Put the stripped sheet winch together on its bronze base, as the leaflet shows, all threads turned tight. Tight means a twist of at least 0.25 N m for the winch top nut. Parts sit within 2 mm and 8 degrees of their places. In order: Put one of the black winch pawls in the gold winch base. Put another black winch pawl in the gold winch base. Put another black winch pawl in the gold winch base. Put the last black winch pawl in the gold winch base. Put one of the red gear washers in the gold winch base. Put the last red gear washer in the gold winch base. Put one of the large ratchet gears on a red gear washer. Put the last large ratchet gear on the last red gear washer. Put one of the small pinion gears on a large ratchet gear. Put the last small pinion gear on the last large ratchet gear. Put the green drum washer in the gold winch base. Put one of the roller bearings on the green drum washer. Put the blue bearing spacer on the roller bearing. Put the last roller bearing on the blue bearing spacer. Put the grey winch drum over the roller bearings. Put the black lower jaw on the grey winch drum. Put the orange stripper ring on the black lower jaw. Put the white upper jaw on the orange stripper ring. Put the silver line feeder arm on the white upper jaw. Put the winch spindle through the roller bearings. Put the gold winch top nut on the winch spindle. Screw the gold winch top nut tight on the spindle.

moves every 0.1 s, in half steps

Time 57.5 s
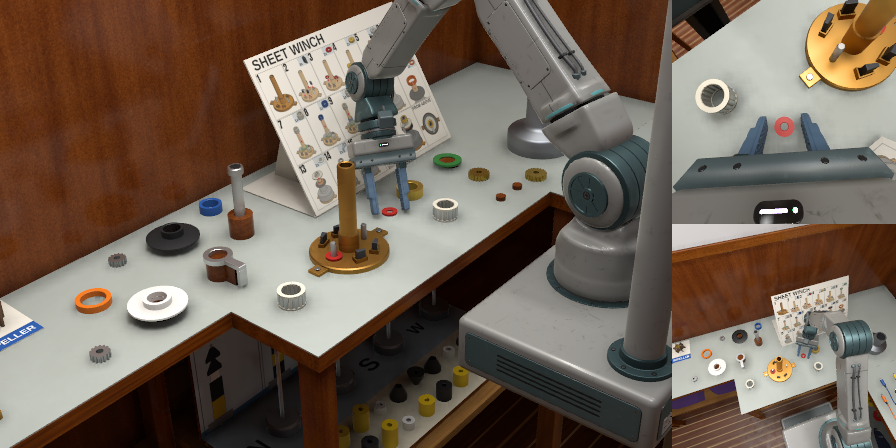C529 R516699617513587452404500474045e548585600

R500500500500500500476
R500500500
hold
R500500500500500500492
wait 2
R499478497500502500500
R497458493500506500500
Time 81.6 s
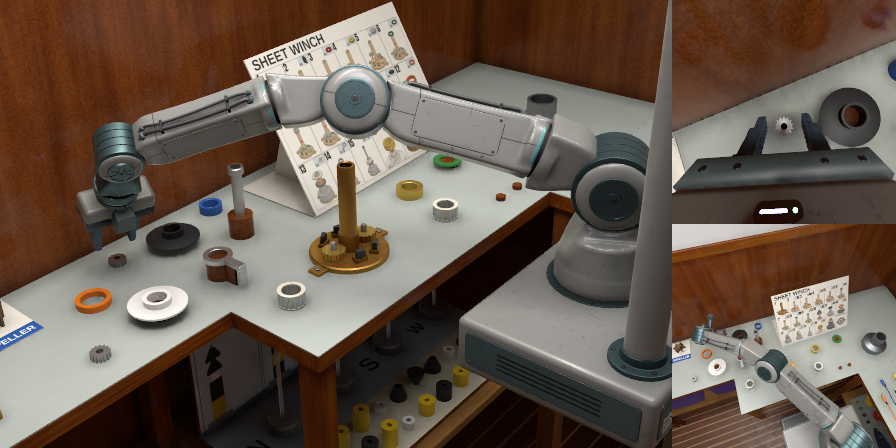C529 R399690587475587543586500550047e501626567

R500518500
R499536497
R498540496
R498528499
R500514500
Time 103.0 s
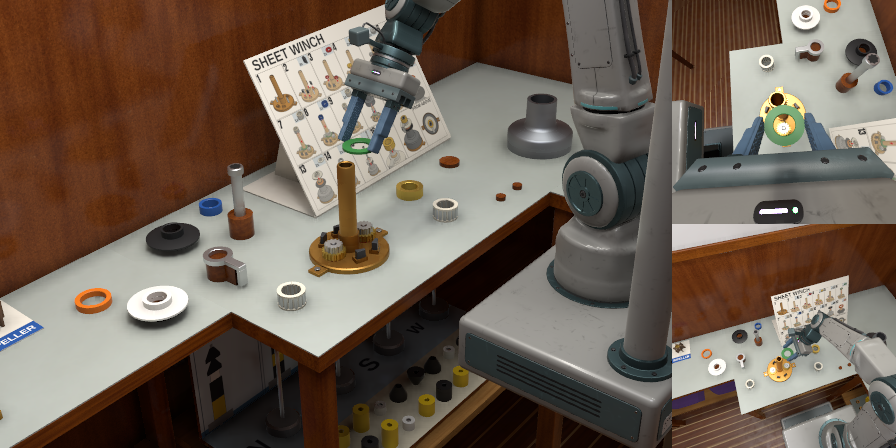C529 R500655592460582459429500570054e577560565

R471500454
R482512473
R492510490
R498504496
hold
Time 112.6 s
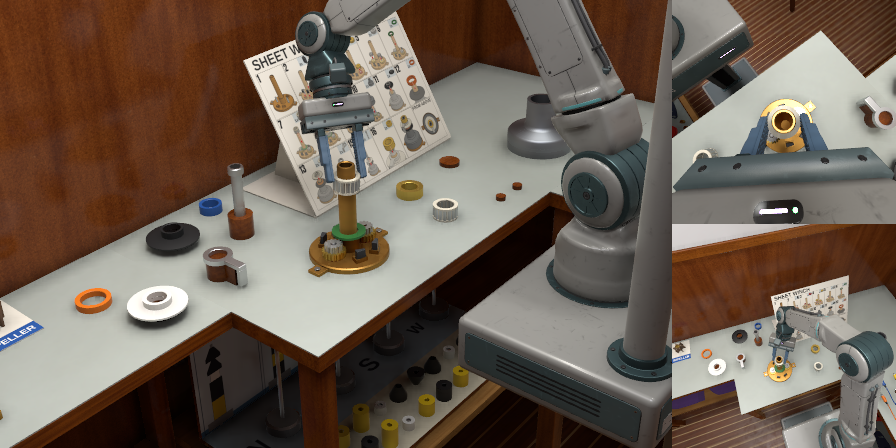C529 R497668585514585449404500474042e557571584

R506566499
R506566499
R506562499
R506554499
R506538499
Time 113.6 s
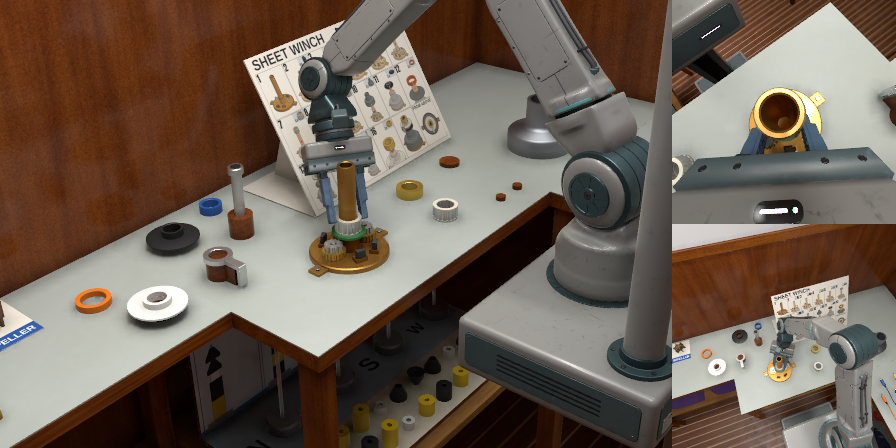C529 R497685586514585449404500474047e550577590

R507502497501500498509
R501500498500500500500
hold
hold
hold
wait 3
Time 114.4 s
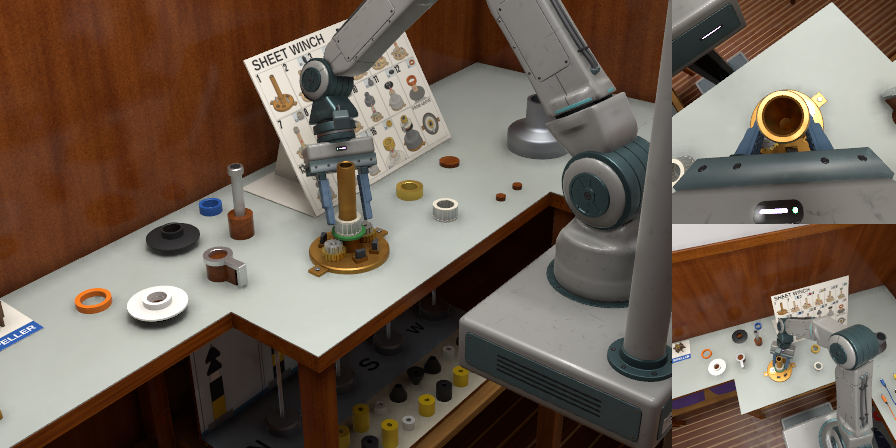C529 R498685585514585449403500474051e550577590

R493484510500498500500
R486468520502496501500
R471458524506494502500
R457456524511490502500
R441458523514482505500
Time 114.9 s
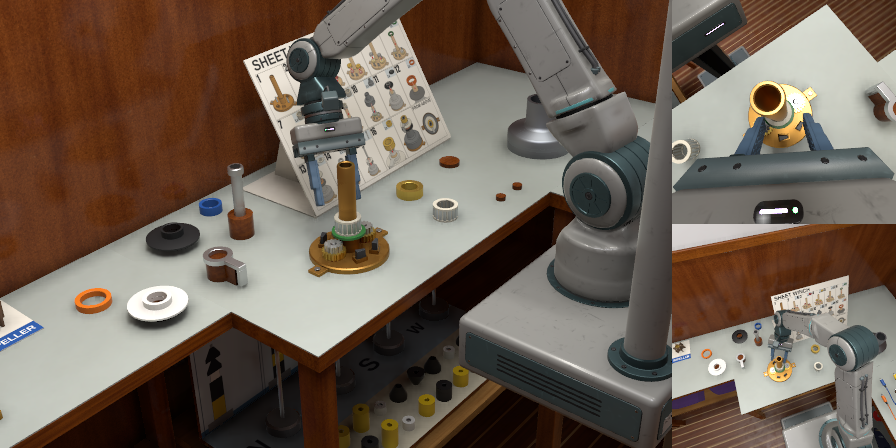C529 R492677590515587453405500469051e549577589

R429462522517478507503
R419464520520476509500
R414466519522474510500
R413470521523474513500
R415476525521474515505
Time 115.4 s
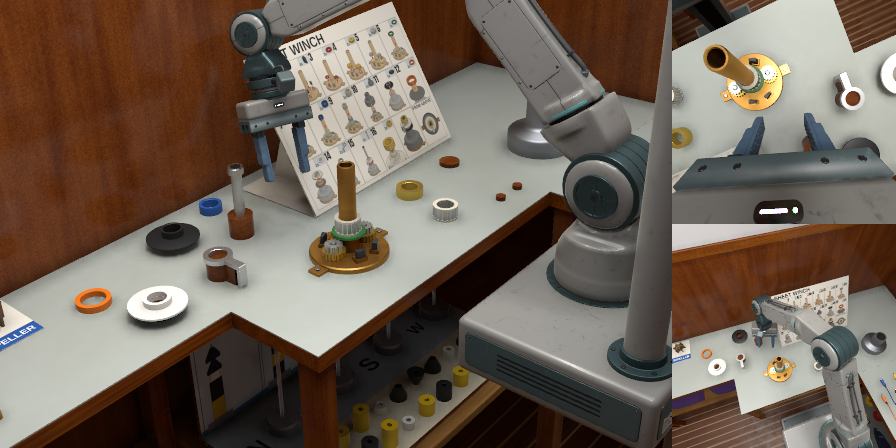C529 R473668595517594471413500451054e539581585

R419482530521474515500
R422492536520472516500
R426502544519474518500
R432514550519474518500
R438530559518474520500
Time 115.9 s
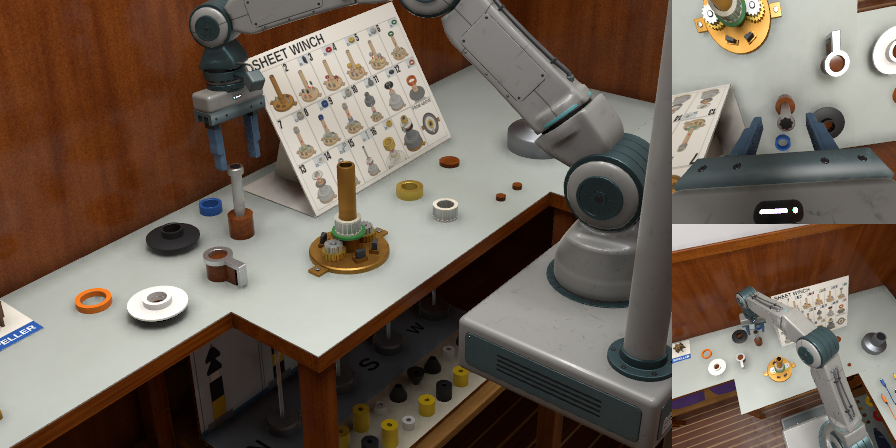C529 R451666606506600494429500429059e529589585

R442544564520476521500
R448556573519476522500e484538530
R452566574516476523500e487540537
R459572567513480521500e488540535
R469570552510486517500
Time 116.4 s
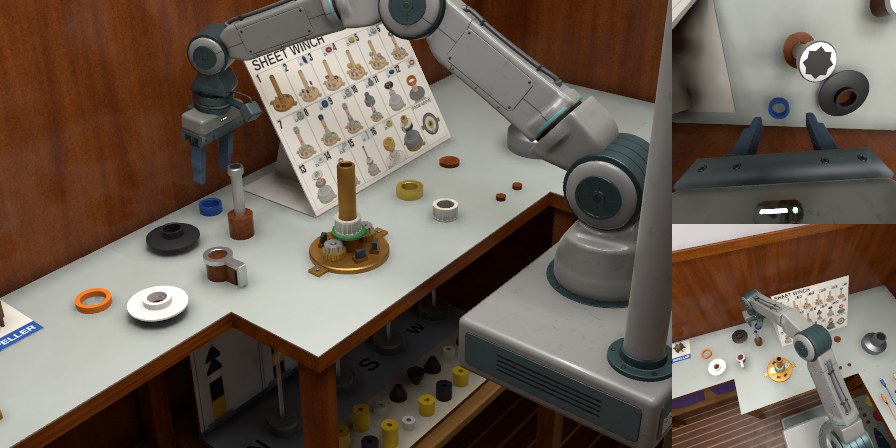C529 R437681624487599508447500415059e524600592

R483558532508492510500
R493542517504496505500
R498524503
R500508500
hold
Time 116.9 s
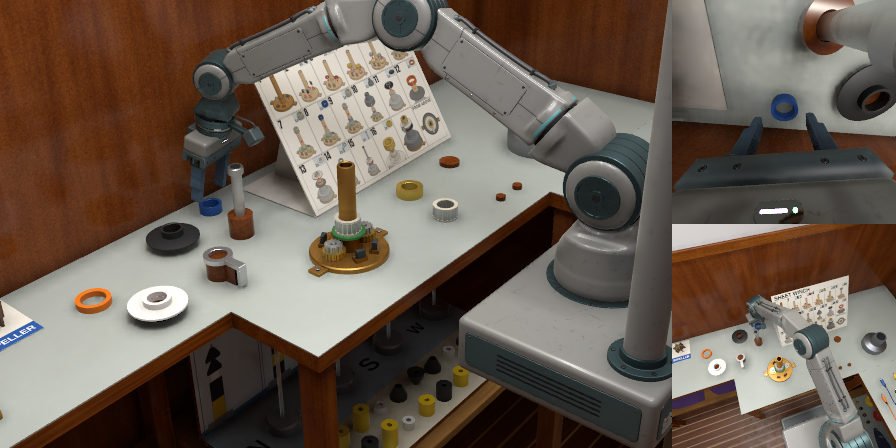C529 R434691628482598511450500413059e523605595

hold
hold
R500520500
R499538497
R499542497
R500528500
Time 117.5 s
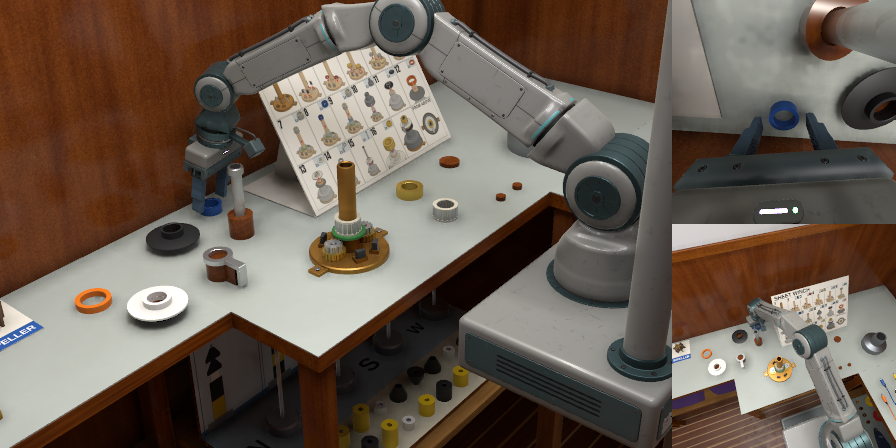C529 R434697628482598511450500413059e521607595

R502514501
hold
hold
R501500498500500500476
hold
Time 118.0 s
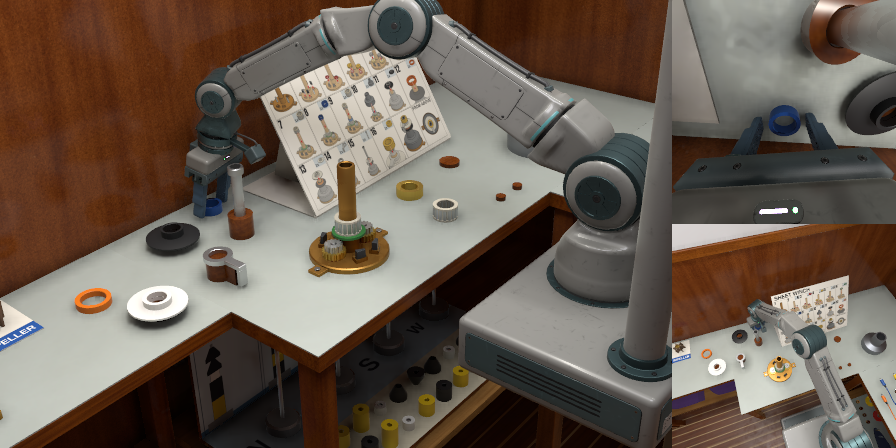C529 R434699628482598511450500413044e521608596

R500500500
hold
hold
hold
R499478494500500500490
R497458483
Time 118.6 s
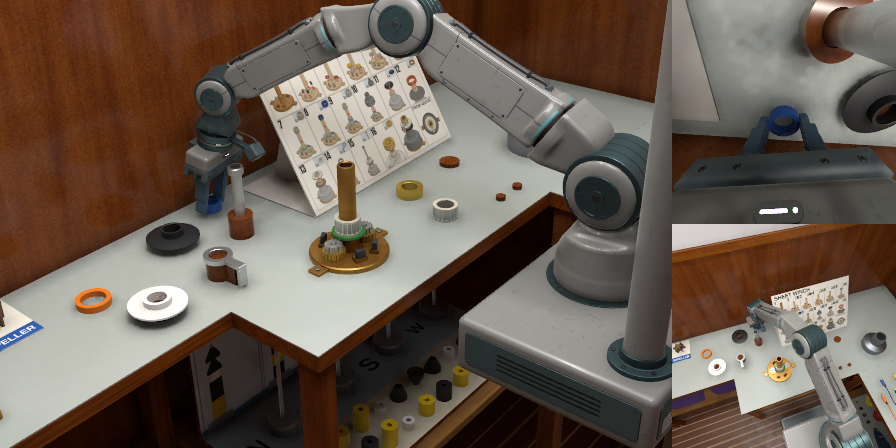C529 R434696627482598511450500413041e521607595

R492444458500502500500
R490448433498506499500
R491452414498508499500
R497460406498508499500
R511468403499508497500
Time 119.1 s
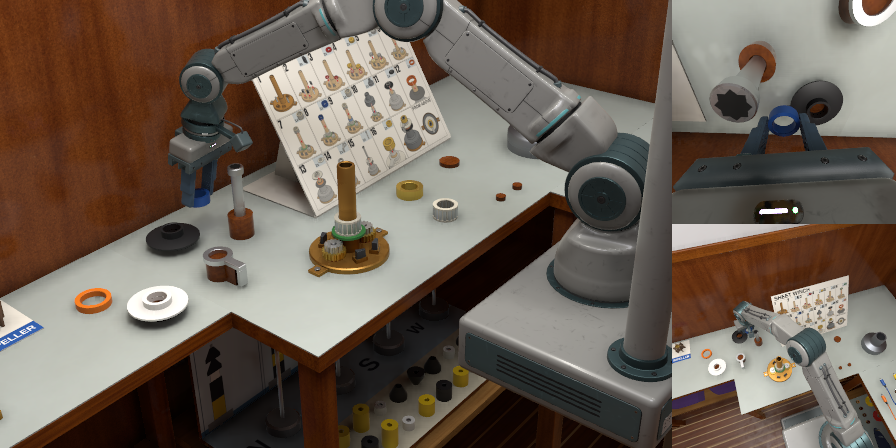C529 R432684607483598511445500416041e522597585

R525476403499508497500
R543482408500508500500
R557490413500510500500
R569496421498510499500e543446462
R574502424498508499500e545450466
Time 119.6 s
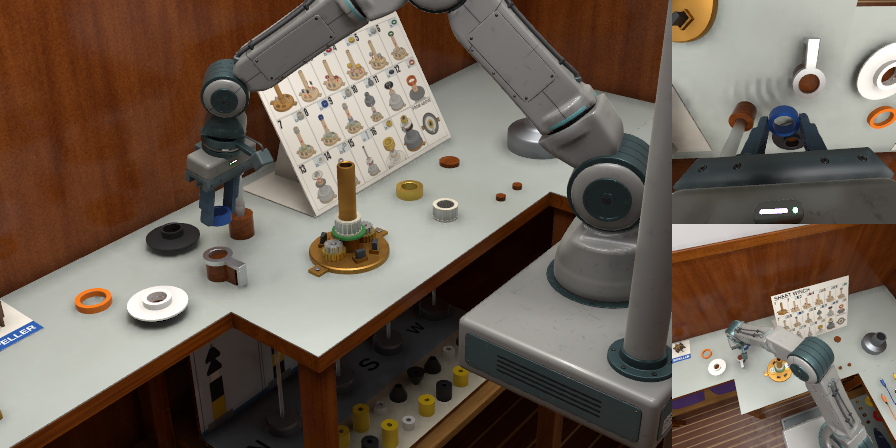C529 R446681584484598512438500421041e530582571

R577508429500508500500
R576514428500510500500
R571524428500510500500
R567534430500508500500
R558544436500508500500
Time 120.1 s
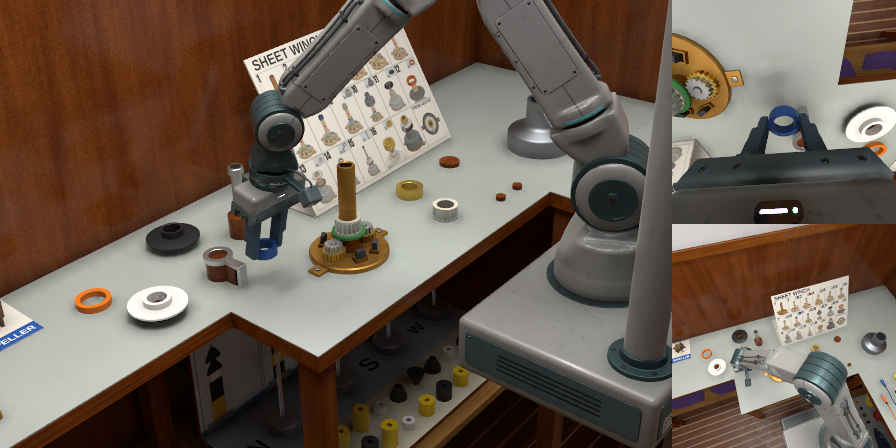C529 R465687565484598514432500427041e540573560

R547548442499508497500
R530544460
R516536477500502500500
R506520492
hold
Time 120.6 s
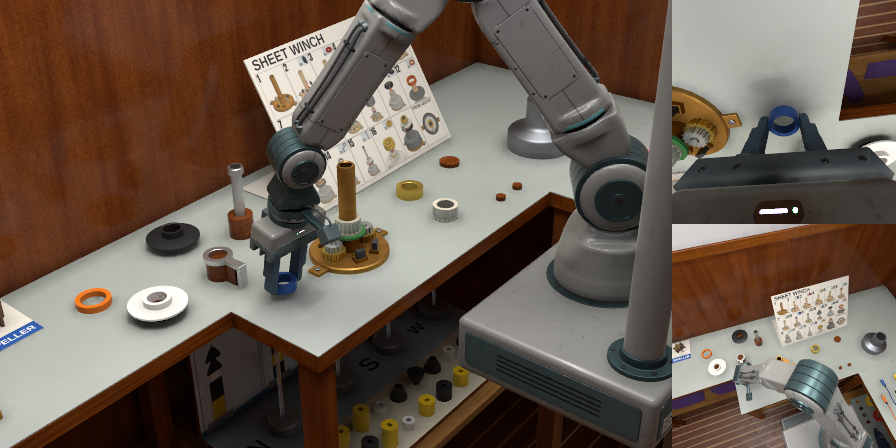C529 R471696558485598515430500429041e538574554

R500500500
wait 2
R500506500
R500514500
R500514500
R499510502
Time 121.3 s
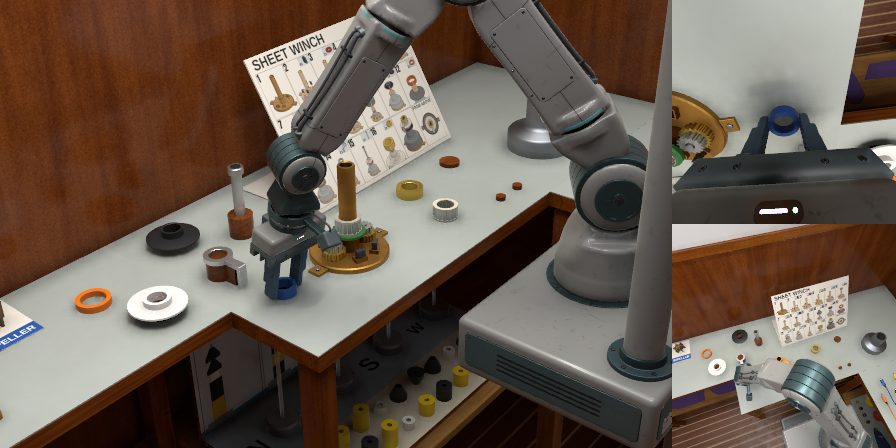C529 R471698558485598515430500429041e536574554

hold
R500502500
hold
hold
R502500501500500500519
hold
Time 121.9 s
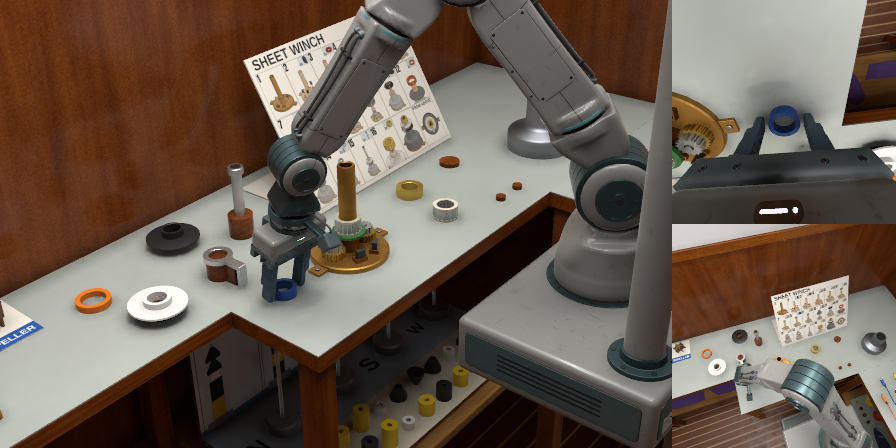C529 R471699558485598515430500429060e536575554

hold
hold
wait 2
R500500500491500489500
R500500500480500479500
R499500502475500476500
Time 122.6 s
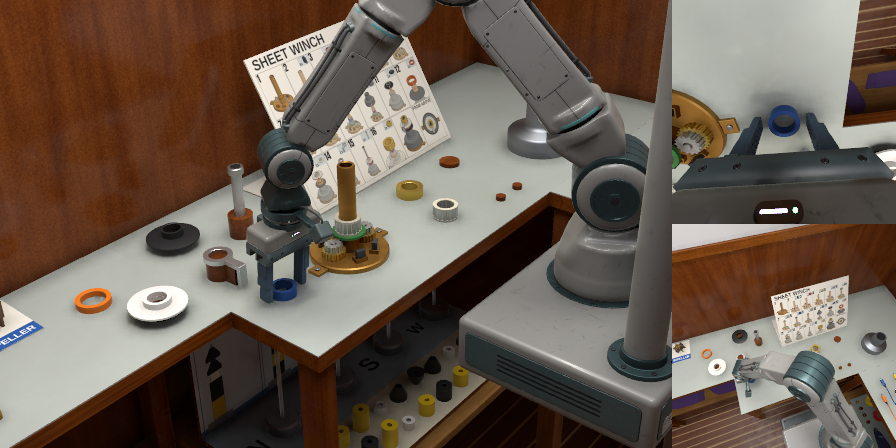C529 R471699558492599508430501429060e534576559

R501498498475500476500
R502496497475500476500
R503498499475500476500
R503498499475500476500
R501496498474500475500
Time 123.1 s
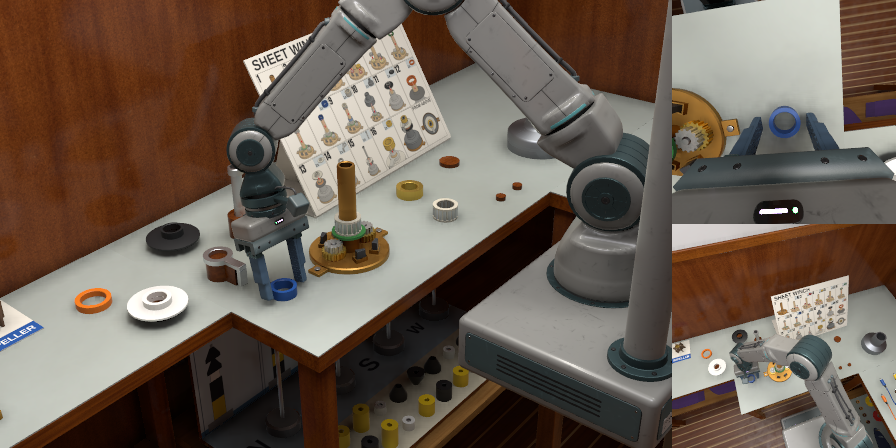C529 R471698557517597484430500429060e529584573

R501496498474500475500
R500498500475500476500
R499498502475500476500
R499498502477500477500
R501500503486500485500
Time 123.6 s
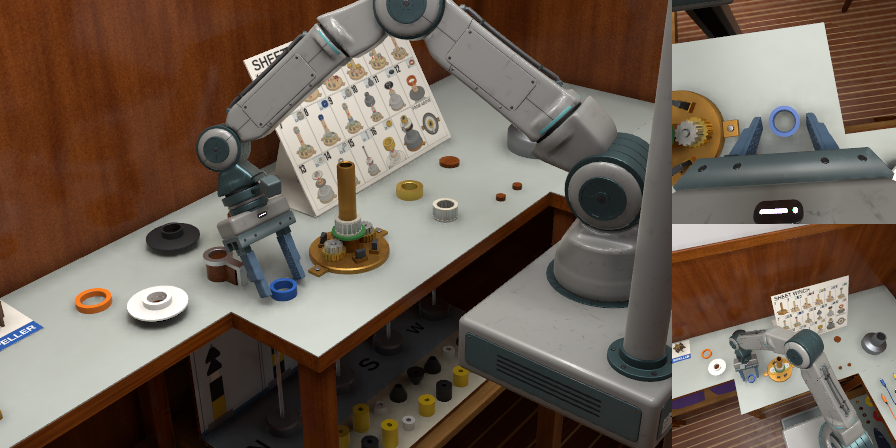C529 R471697558537585463430500429060e522596582

hold
hold
R501500498
hold
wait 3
R501500498
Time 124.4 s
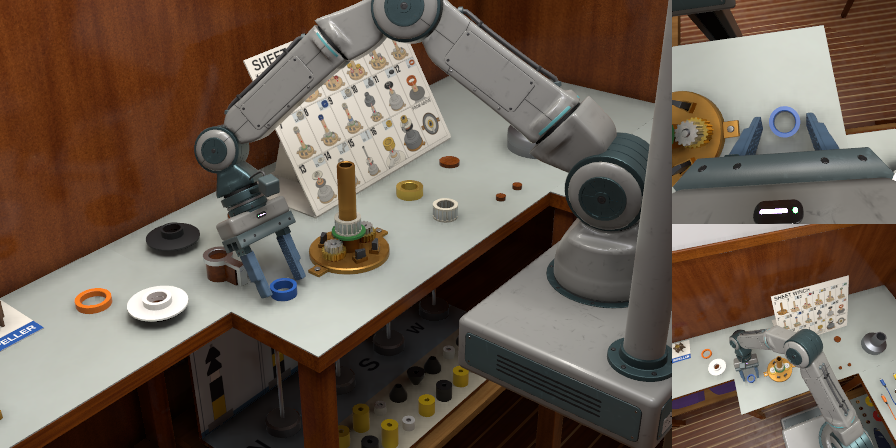C529 R471697557538585463430500429060e521597583

Re503502507
hold
hold
R501500498
R499502497
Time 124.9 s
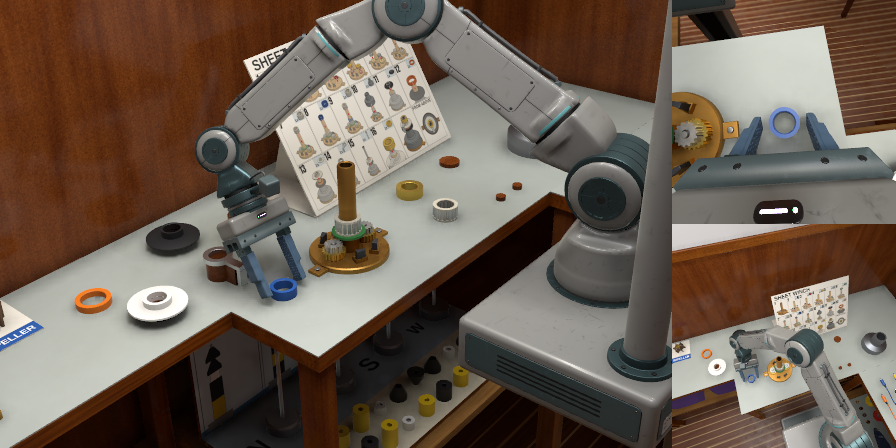C529 R471697557538585463430500429060e521598584

R499502497
hold
R500500500500500500475
hold
hold
